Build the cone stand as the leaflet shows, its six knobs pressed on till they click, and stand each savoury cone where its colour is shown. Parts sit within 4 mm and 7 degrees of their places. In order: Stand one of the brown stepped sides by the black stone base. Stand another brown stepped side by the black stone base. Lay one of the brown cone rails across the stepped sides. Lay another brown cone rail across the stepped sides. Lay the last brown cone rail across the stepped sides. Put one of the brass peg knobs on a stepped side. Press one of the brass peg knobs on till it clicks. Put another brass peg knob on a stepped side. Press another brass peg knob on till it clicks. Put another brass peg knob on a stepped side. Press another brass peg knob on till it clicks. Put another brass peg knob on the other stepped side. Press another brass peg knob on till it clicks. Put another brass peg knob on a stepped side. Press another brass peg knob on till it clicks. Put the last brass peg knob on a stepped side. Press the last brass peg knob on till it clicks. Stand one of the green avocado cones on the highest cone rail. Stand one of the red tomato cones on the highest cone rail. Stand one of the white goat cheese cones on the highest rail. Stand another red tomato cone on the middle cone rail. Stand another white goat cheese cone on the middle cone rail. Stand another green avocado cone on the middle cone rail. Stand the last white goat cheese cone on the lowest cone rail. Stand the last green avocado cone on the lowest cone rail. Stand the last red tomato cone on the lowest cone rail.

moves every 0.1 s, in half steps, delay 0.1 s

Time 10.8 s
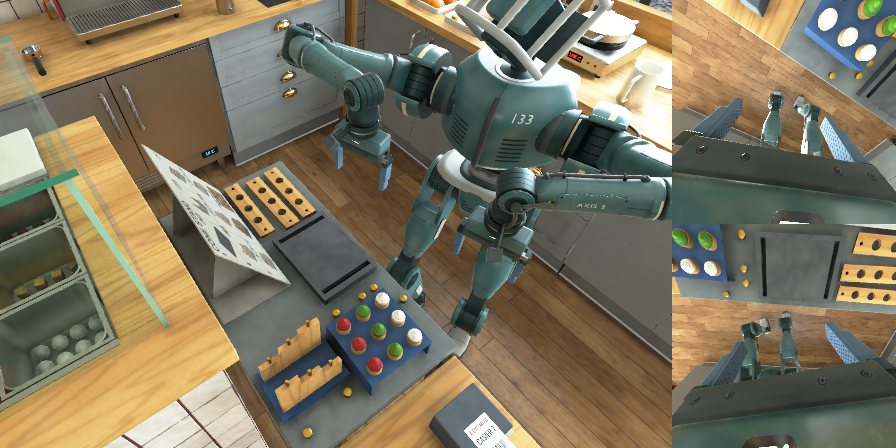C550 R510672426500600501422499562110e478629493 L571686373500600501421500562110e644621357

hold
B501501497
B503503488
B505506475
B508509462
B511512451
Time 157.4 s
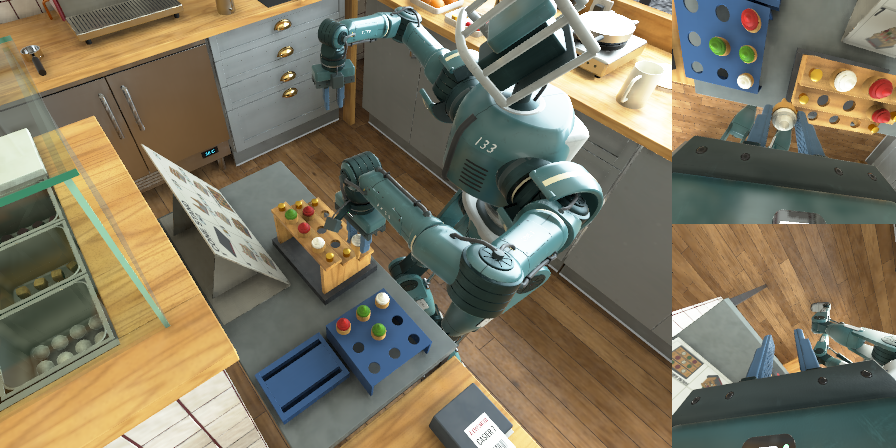C550 R497690518500600500596500528029e551654567 L507692396501600500443501582032e547630330

L437486585501498501500e446490585
L437488582e453492587
L443496571500498503500
L456508555
L472524532
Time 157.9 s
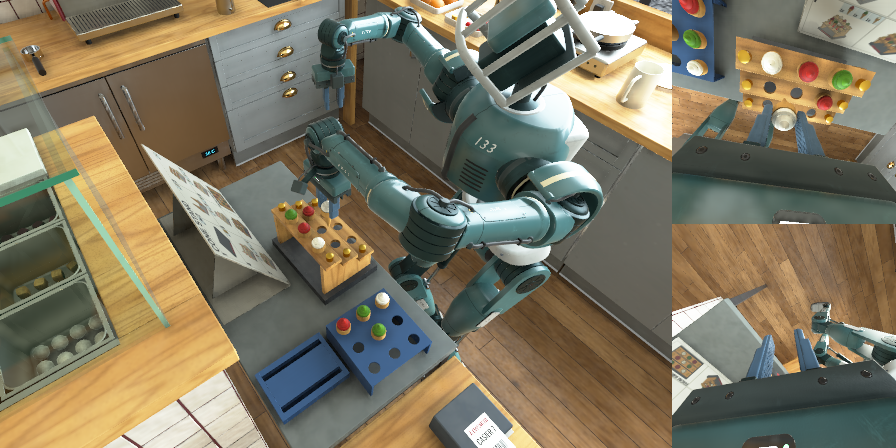C550 R497690518500600500596500528029e551654567 L491690418501600500441501581032e532629353

L486536514
L496528504
hold
L500500500
hold
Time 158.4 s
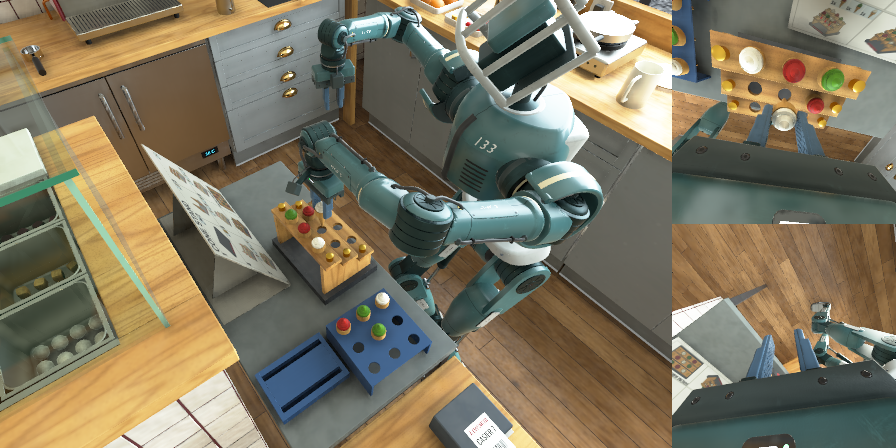C550 R497690518500600500596500528029e551654567 L488695421500600500441500581032e529633358

hold
L499528499501500499500
L496554498
L496564498e491526503
L499556499
L500544500
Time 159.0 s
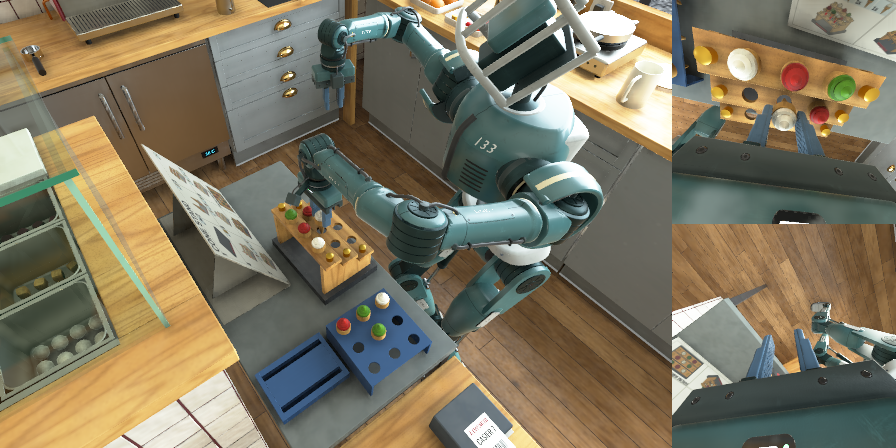C550 R497690518500600500596500528029e551654567 L487704421501600500441500581032e528637358

L500530500
L500514500
hold
hold
L500502500499500499510
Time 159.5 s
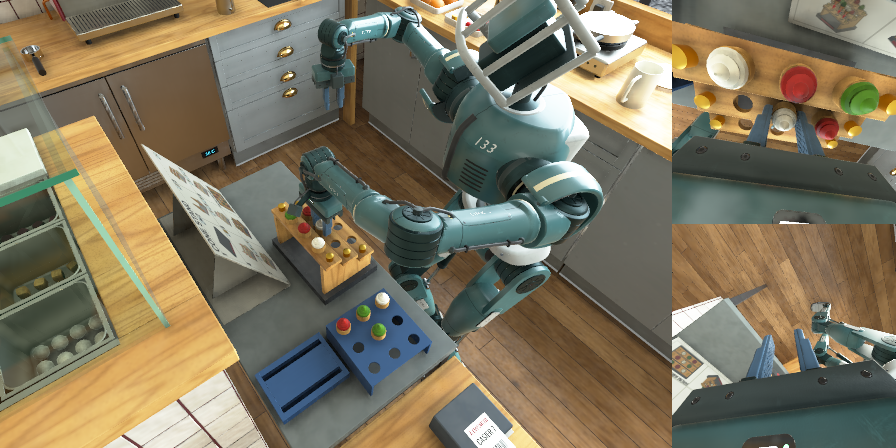C550 R497690518500600500596500528029e551654567 L488711421500600500441500581032e527640358

hold
L500500500500500500500
hold
L500486500
L500464500
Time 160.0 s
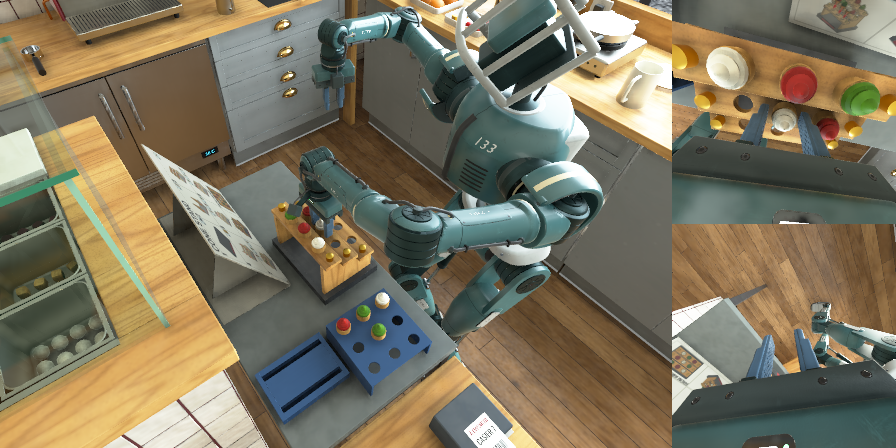C550 R497690518500600500596500528029e551654567 L488711421501600500441500581042e527640358

L501440499
L502424496
L508428482e517460483
L519450459e525466462
L531480437
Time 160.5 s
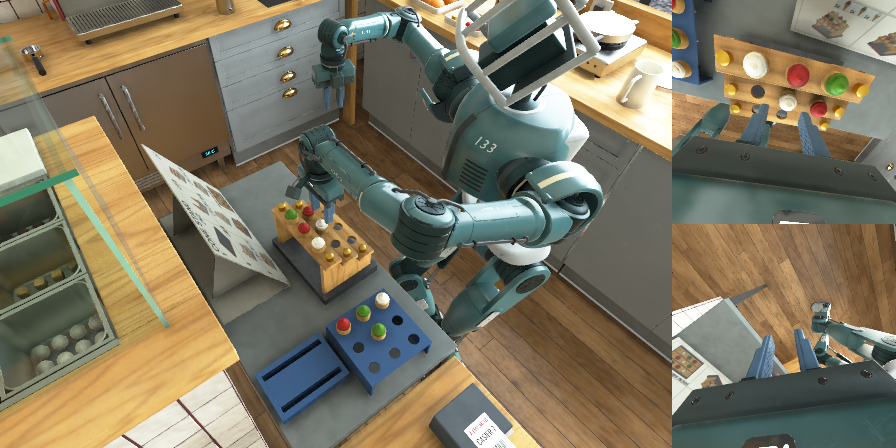C550 R497690518500600500596500528029e551653567 L489694418500600500441500581042e529633356

L537508423500502500500
L540522415
L543528409500502500500
L545528408e557512421
L545528408499502499500e561510428
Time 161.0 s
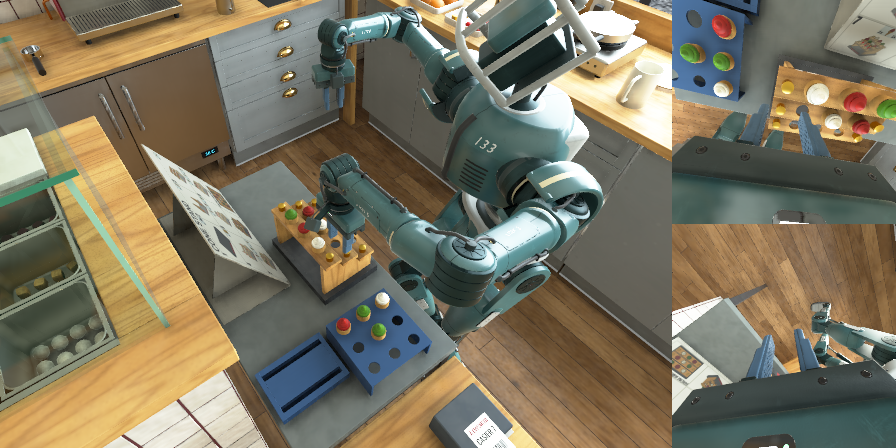C550 R497690518500600500596500528029e551654567 L500698396500600501443499582042e540633336

L543528409e565514432
L543528409499502499500
L545528408
L545528408500502500500
L540528415
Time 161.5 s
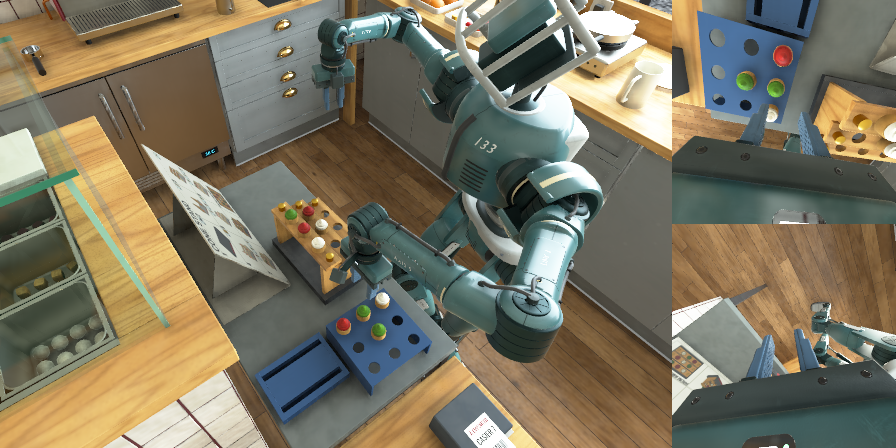C550 R497690518500600500596500528029e551654567 L511705371500600500444500583042e559638317

L534528429
L524530450
L513536473499502499500e517512492
L504530490e501506499
L500516497
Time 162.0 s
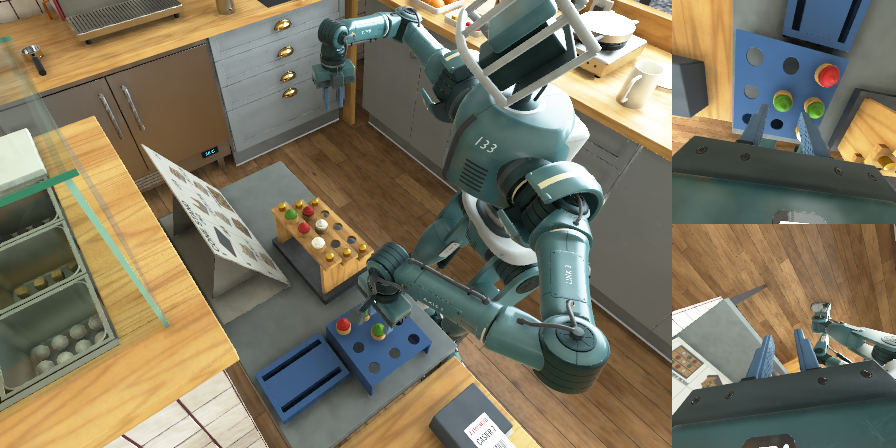C550 R497689518500600500596500528029e551653567 L518714357500600500445500584042e574645308

hold
hold
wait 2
L500514500
L501530501
L503538500
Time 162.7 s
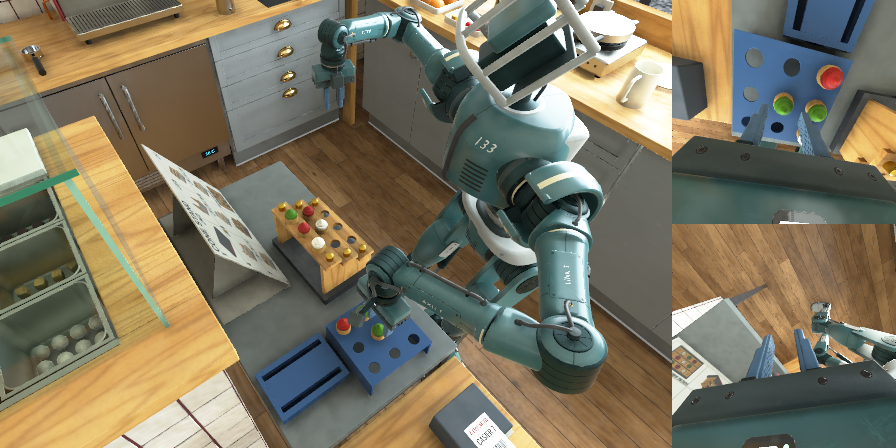C550 R497690518500600500596500528029e551654567 L518716357500600500445500584042e574646308

L500538500
L500532500
L500524500
hold
L500504500
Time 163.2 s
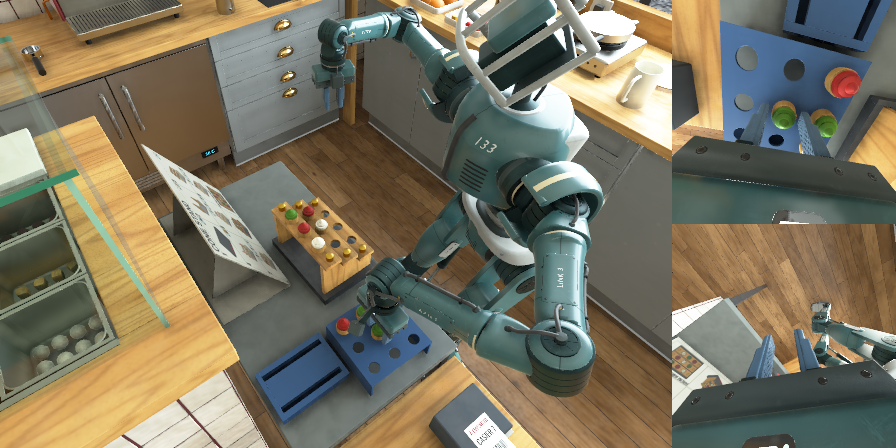C550 R497690518500600500596500528029e551654567 L518725357500600500445500584042e572649309

hold
hold
L500500500500500500489
hold
hold
hold
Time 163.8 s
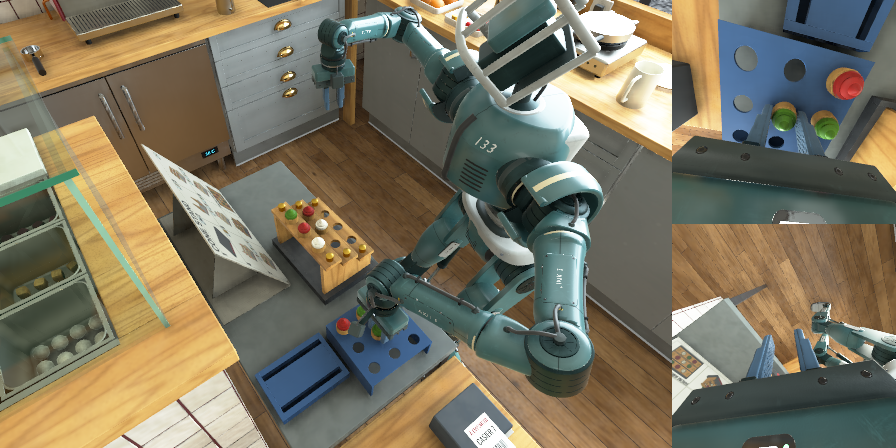C550 R497690518500600500596500528029e551654567 L518725357500600500445500584032e572649309

L500496500
L500476500
L500452500e511476497
L500426500
L498406504
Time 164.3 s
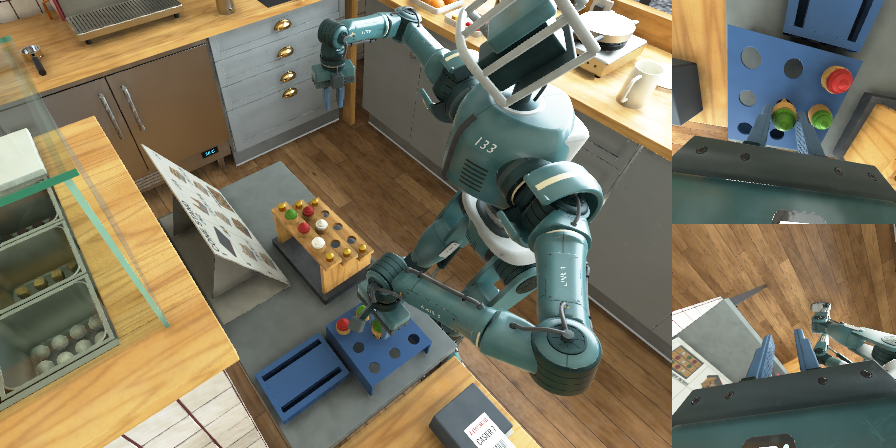C550 R497690518500600500596500528029e551654567 L518718357500600500445500584032e573647308

L494404517500498500500
L486414535
L474438560e448458530
L464460581500498500500e428458543
L461472592
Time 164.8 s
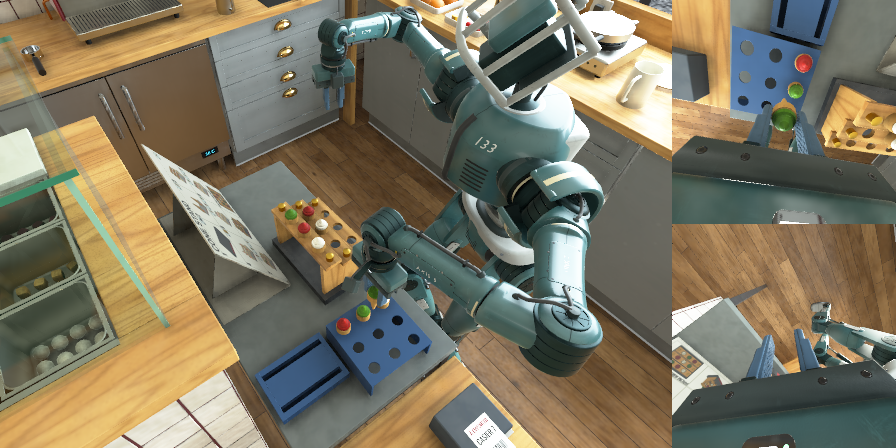C550 R497689518500600500596500528029e551653567 L514697366500600500444500583032e569638312

L459476597500498500500
L458478598500498500500
L458480598e427478572
L459480597501498501500e436478575
L461482592501496501500e444482575
